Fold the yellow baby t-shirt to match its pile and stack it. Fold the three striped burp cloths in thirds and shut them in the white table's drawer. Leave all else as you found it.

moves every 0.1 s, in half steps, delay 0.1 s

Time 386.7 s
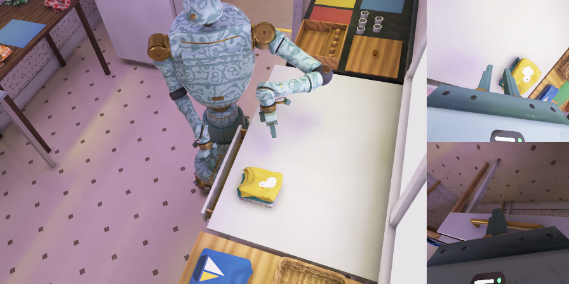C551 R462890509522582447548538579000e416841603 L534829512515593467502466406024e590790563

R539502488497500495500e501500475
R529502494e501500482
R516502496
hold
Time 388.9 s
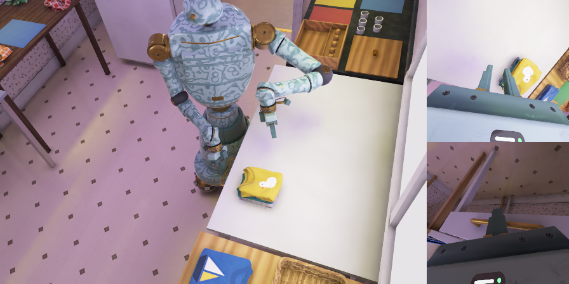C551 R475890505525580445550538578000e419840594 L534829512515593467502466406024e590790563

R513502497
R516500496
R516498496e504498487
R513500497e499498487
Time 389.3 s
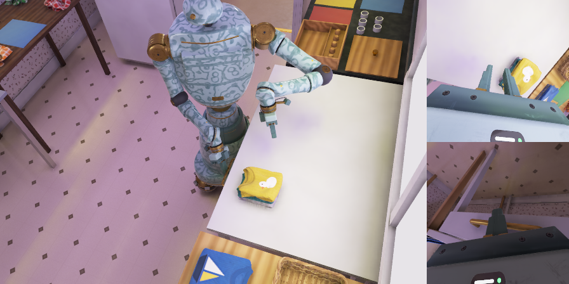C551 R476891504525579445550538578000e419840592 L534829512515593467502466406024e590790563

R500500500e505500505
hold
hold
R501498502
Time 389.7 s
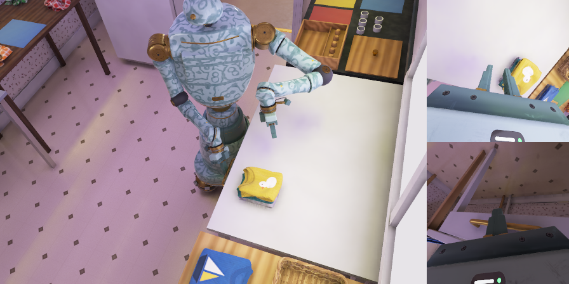C551 R476891504525579445550538578000e419840592 L534829512515593467502466406024e590790563

hold
hold
R492498506502500501540 L499498502500500500540
R483496510501500502540 L499498502500500500540
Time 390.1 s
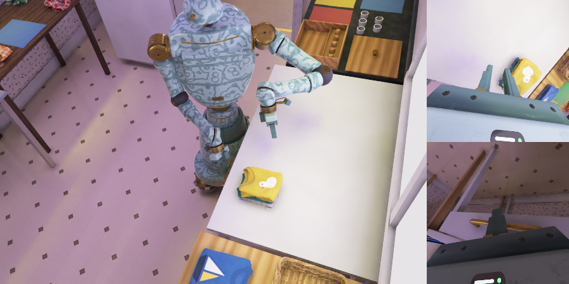C551 R476891504525579444550538577000e419840593 L534829512515593467502466406024e590790563

R468492512501500502540 L499496504500500500540
R458486515503500503540 L497496503500500500526
R453482518505500505538 L497494503
R453478520504500507500e460502508 L496494505
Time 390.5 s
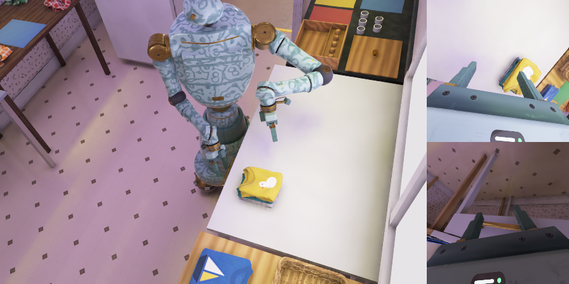C551 R470889507524581446550538578079e415841595 L534829512515593467502466406090e590790563

R450466521508500508500 L496494505
R449456525511498511500 L496492505
R449444527513498514500 L496492507
R446436529513498514500e450494478 L496492507
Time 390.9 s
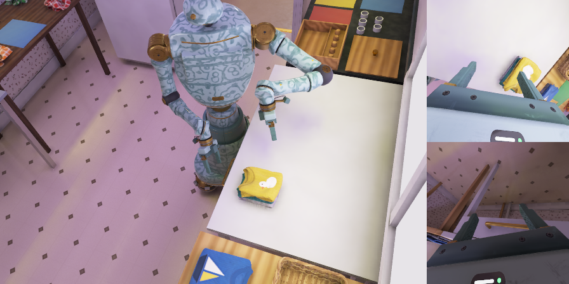C551 R460882512519585451547537581090e406841596 L533827513514593467502466406090e590789562

R446432529513498514500e445490468 L495490509
R445430526513498514500e445486460 L493488509
R447430525513498512500e446484454 L494490507
R448432521511500511500e444478449 L494492507
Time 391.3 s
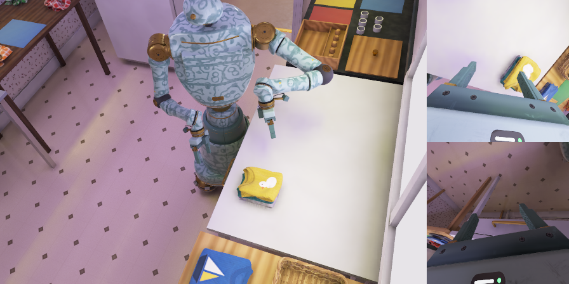C551 R449868518511590458542534584090e395839591 L532825515515593467502466406090e590787561

R447434518511500511500e441470444 L494490507
R447432518511500511500e437462437 L494488507
R447430518510500509500e433452429 L493490509
R451430518510500509500e434444430 L493492509
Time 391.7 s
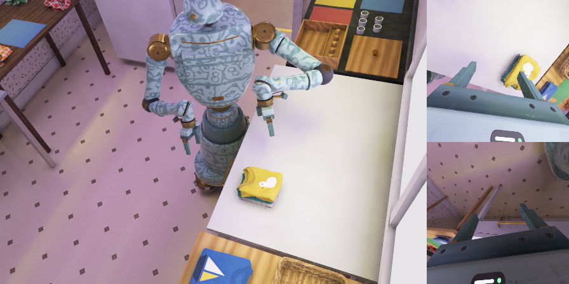C551 R436852523503594466538530587090e379831576 L531823516515593466502466406090e590786560

R461442514508500508500e448446442 L496492505
R473460509507500506500 L497492503
R484480504
R494492500
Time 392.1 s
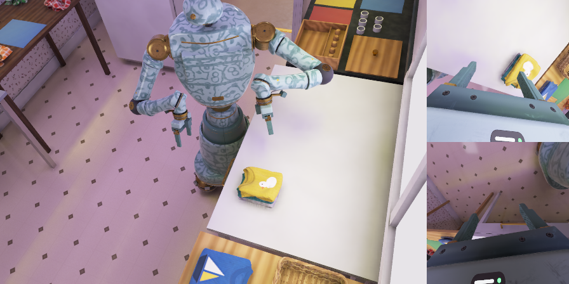C551 R429843525499596470536528589090e371823569 L530822517515593466502466406090e590785559

L499500502
hold
hold
hold
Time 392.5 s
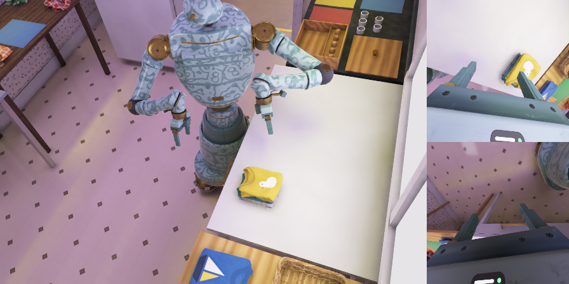C551 R428842525498596471536527589090e370822568 L530822517515593467502466406090e590784559

hold
hold
hold
hold
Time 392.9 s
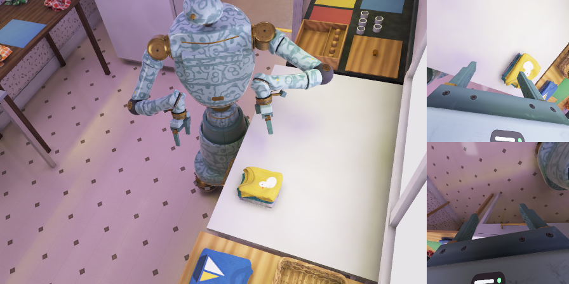C551 R428842525498596471536527589090e370822568 L530822517515593467502466406090e590784559

hold
hold
hold
hold
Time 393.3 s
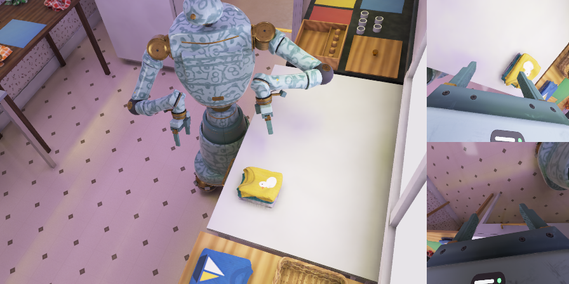C551 R428842525498596471536527589090e370822568 L530822517515593467502466406090e590784559

done
